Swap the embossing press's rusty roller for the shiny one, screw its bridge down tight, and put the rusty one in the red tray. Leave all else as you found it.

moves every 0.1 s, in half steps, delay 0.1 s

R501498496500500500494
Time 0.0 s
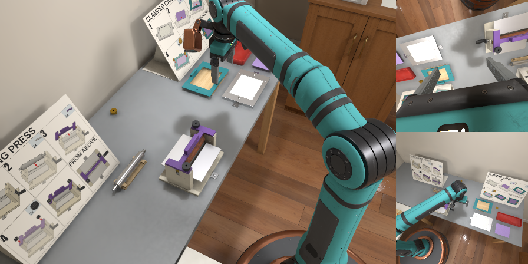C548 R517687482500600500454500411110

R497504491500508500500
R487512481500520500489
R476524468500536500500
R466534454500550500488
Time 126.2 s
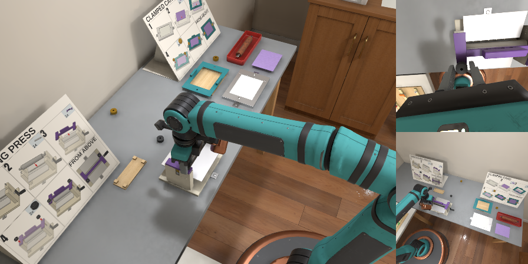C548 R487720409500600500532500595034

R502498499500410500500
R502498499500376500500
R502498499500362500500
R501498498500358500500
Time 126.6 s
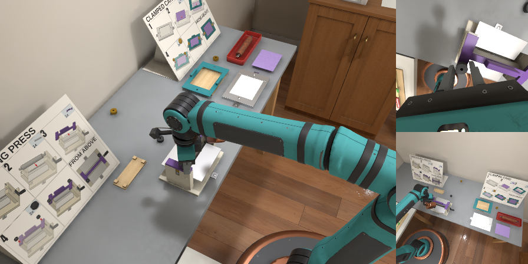C548 R487720410500600500482500598034

R501498498500358500500
R501498498502358501500
R502498501501358502500
R502498501499356502500
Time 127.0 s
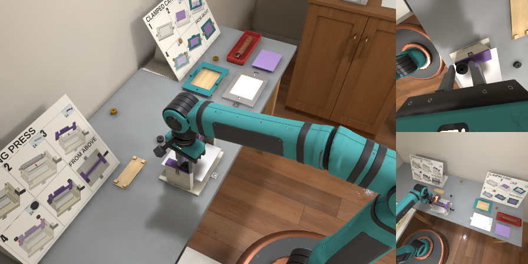C548 R487720409500600500415500553034

R502498501500356500500
R502498499500356500500
R502498499500358500500
R502498499499358502500
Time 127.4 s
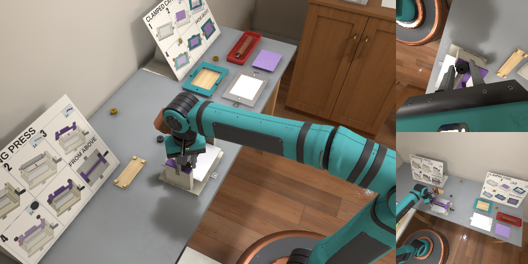C548 R487720410500600500404500472034

R501498498499358502500
R501498498499358502500
R502498499500358500500
R502498501500356500500
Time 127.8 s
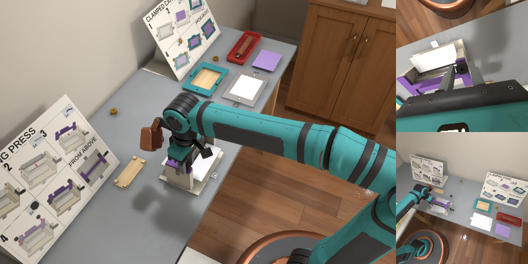C548 R487720409500600500456500410034

R502498501500356500500
R502498501500358500500
R502498499500358500500
R502498499500358500500
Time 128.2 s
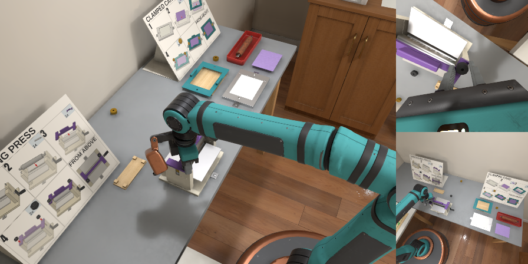C548 R487720410500600500527500404034

R501498498500358500500
R501498498500358500500
R501498498500356500500
R502498499501356498500
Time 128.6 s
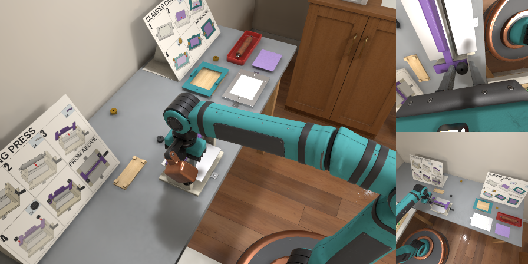C548 R487720409499600500594501465034

R502498501501356498500
R502498501501358498500
R500498500500366500500
R501498498500404500500
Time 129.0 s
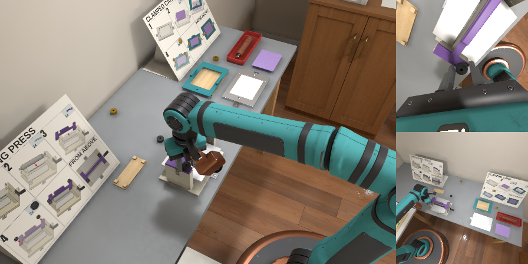C548 R487720410500600500589500546034

R501498498500448500500
hold
R502498499500496500466
hold
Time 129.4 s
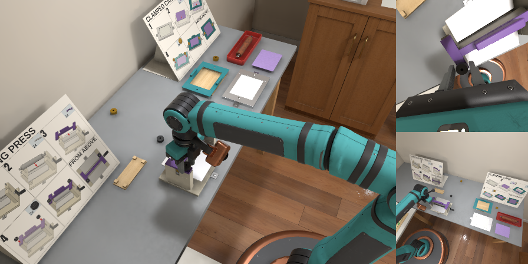C548 R487721409500600500570500572034

hold
hold
R502498499500508500500
R502498499500546500500
R502498499500588500500
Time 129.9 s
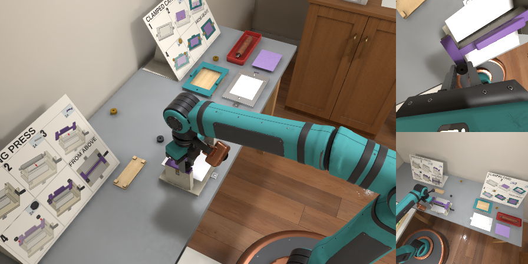C548 R487721409500600500571500570026

R502498499500620500500
R502498499500634500500
R502498499500638500500
R502498499500640500500
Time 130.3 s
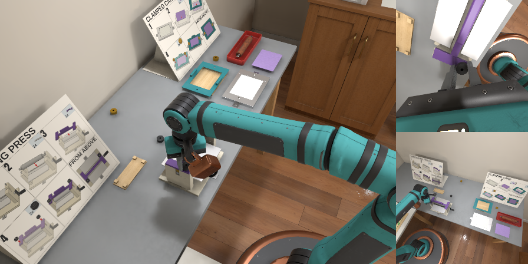C548 R487721409500600500600500510026

R502498499500640500500
R502498501500640500500
R502498501500640500500
R502498501500640500500
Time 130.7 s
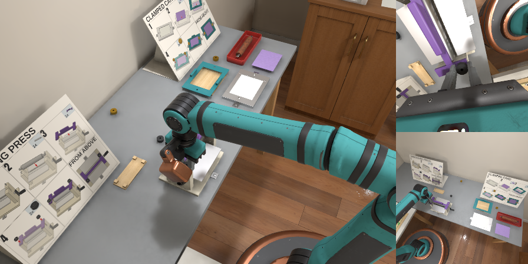C548 R487721409500600500575500434026

R502498501500640500500
R502498501500640500500
R502498501500640500500
R502498501500640500500
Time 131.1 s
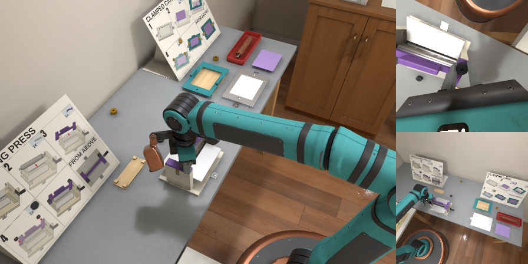C548 R487721409500600500504500400026

R502498501500640500500
R502498501499640502500
R502498501500640500500
R502498501500640500500
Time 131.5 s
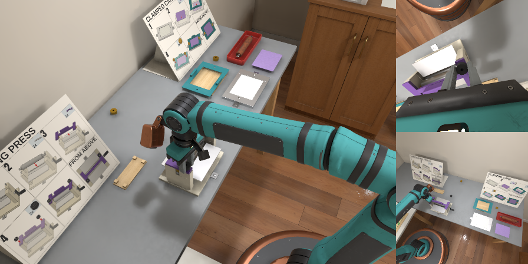C548 R487721409500600500430500429026

R502498501500640500500
R502498501502640501500
R502498501502640501500
R502498501502640501500
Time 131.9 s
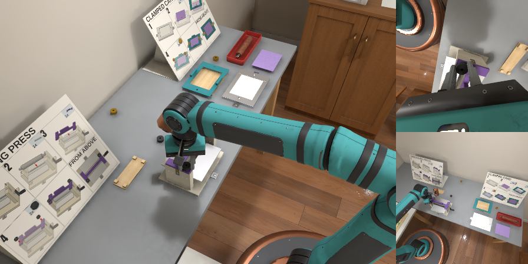C548 R487721409500600500400500493026

R502498501500640500500
R502498501500640500500
R502498501500640500500
R502498501500640500500
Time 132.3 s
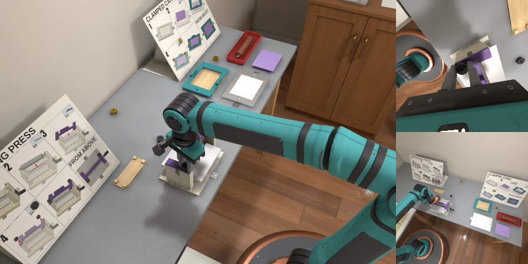C548 R487721409500600500434500575026

R502498501500640500500
R502498501500634500500
R502498501500608500500
R502498501500574500510
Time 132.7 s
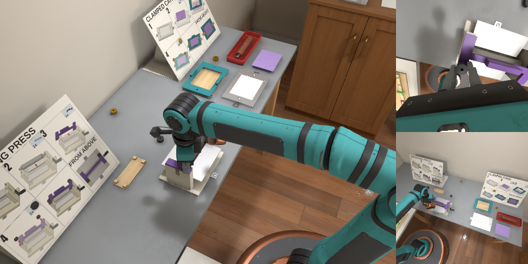C548 R487721409500600500507500600026

R502498501500540500508
R502498501500518500500
R502498499
hold
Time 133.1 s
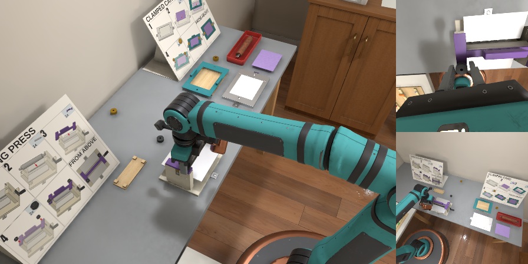C548 R487721410500600500532500595034

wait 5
R501498498
hold
hold
R502498499500454500500
R502498499500408500500
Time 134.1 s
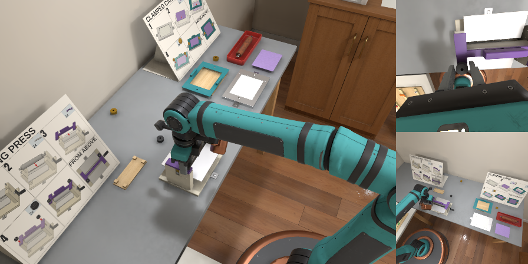C548 R487721409500600500531500595034

R502498499500372500500
R501498498502362501500
R501498498502358501500
R502498499502358501500
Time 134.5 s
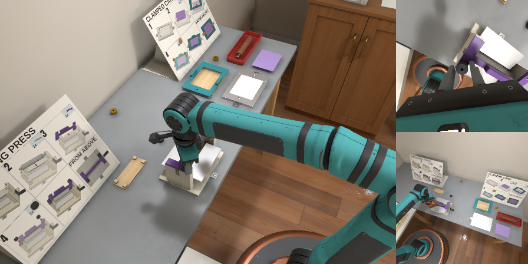C548 R487721409500600500462500592034

R502498499500356500500
R502498499500358500500
R500498500500358500500
R500498500501358502500
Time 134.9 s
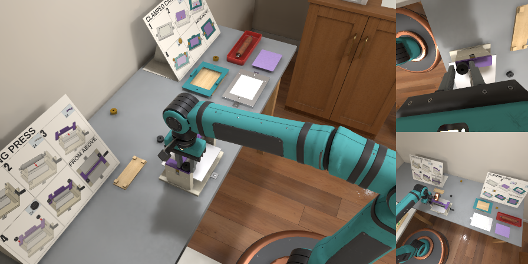C548 R487721409501600500406501534034

R502498501499356502500
R502496499499356502500
R502498499500358500500
R502498499500358500500
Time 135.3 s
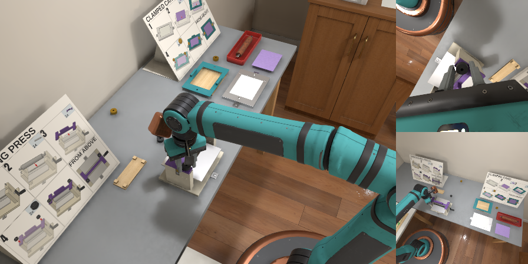C548 R487721409500600500412500453034

R502498499500358500500
R502498499499358502500
R501498498499358502500
R500498500500358500500
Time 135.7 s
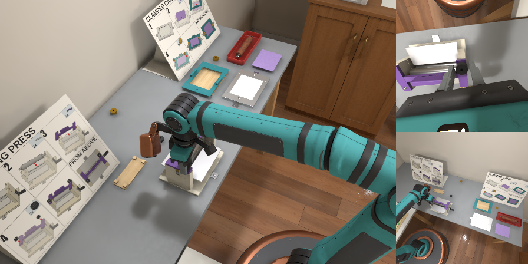C548 R487721409500600500475500403034

R500498500500356500500
R502498501500356500500
R502498499500358500500
R502498499500358500500
